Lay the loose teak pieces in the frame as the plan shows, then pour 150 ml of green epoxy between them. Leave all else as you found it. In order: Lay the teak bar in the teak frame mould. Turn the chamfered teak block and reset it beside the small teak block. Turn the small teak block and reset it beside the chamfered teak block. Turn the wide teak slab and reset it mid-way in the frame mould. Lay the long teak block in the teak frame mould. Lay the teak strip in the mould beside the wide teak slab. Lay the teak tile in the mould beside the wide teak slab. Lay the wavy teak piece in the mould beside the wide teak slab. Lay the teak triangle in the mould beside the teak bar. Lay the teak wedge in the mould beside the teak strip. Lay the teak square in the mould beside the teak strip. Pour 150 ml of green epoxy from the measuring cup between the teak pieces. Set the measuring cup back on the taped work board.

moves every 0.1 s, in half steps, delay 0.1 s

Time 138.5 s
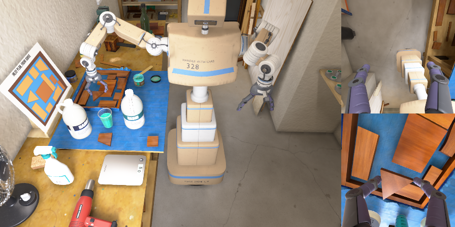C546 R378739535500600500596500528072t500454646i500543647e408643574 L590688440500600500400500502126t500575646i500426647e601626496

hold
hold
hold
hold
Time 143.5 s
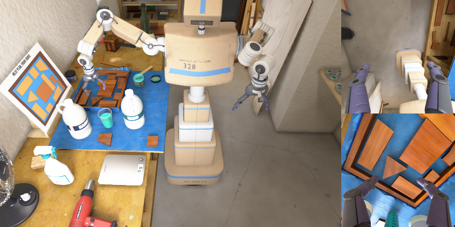C546 R380733531500600500582500557088t500447646i500552647e409638572 L589688440500600500400500502126t500575646i500426647e600626496

R523462479500446500500
R523464479500448500500e505486487
R523464479500446500500
R522466478500446500500
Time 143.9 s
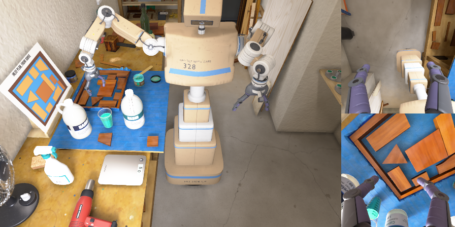C546 R385725526499600500553500585089t500447646i500552647e411633570 L588688440500600500400500502126t500575646i500426647e600626496

R525468476501448498500
R524468473501446498500
R523472470498446499500
R523474470498448499500
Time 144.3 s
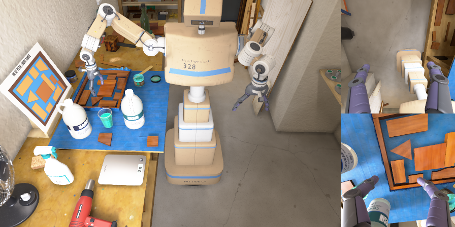C546 R389719520500600501515499599089t500447646i500552647e413629566 L588688440500600500400500502126t500575646i500426647e600626496

R523476468500448500500
R522478466500446500500
R521482463498446499500
R522484461498446499500
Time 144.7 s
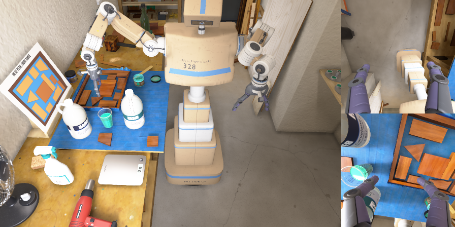C546 R393715512500600500475500597089t500447646i500552647e415625560 L588688440500600500400500502126t500575646i500426647e600626496

R521486463500448500500
R519488463500446500500
R518490460498446499500
R518492460498448499500
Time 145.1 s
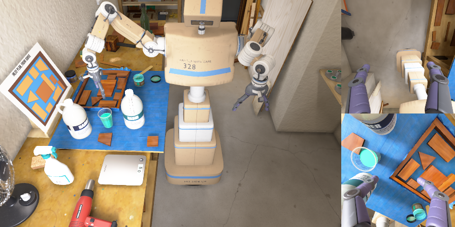C546 R397713503500600501440499580089t500447646i500552647e417623552 L588688440500600500400500502126t500575646i500426647e600626496

R518494460500446500500e501502460
R518496460500448500500e499508461
R516498459498448499500
R516498459498446499500
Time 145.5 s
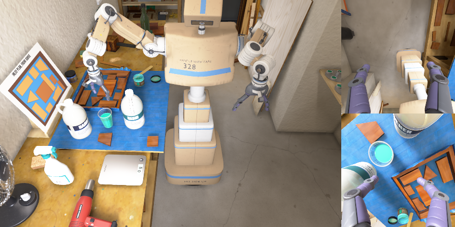C546 R401712494500600500413500550089t500447646i500552647e418623544 L588688440500600500400500502126t500575646i500426647e600626496

R516500461500446500500
R516502459500446500500
R515504458498448499500
R512506460498454499500
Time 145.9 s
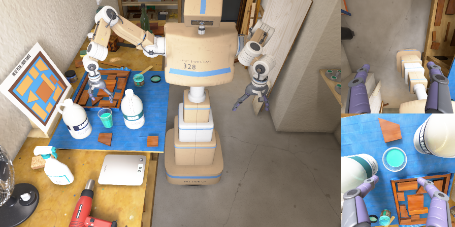C546 R403713485500600501401500512089t500447646i500552647e422622535 L588688440500600500400500502126t500575646i500426647e600626496

R511508461497474501500
R512510460
R511514461
R508518464
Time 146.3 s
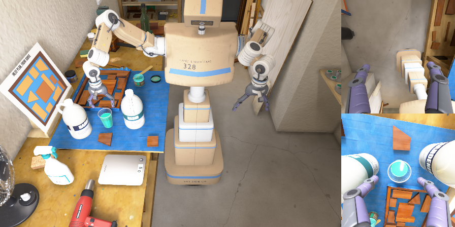C546 R405716475500600500400500496089t500447646i500552647e424624526 L588688440500600500400500502126t500575646i500426647e600626496

R505520465
R503522467
R502526468500500500500
R501528470
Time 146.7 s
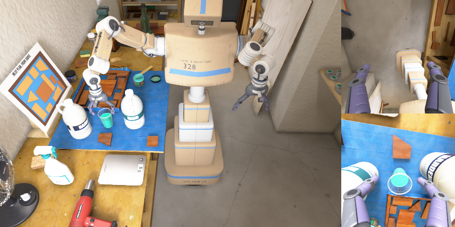C546 R406721467500600500400500496089t500447646i500552647e425628518 L588688440500600500400500502126t500575646i500426647e600626496

R500530472
R498530473
R497532475
R497532475
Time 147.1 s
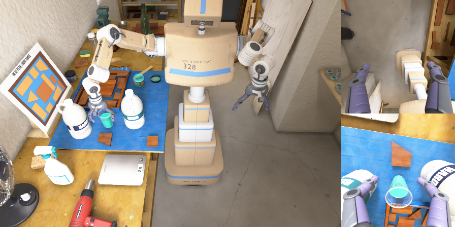C546 R405728461500600501400500496089t500447646i500552647e426634511 L588688440500600500400500502126t500575646i500426647e600626496

R497534475
R496534477
R499526482
R499518487
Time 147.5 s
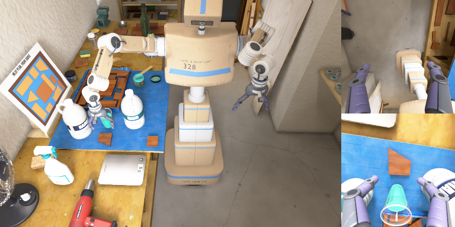C546 R404736455500600501400500496089t500447646i500552647e427641505 L588688440500600500400500502126t500575646i500426647e600626496

R500508494
R501502498
R502498501
hold
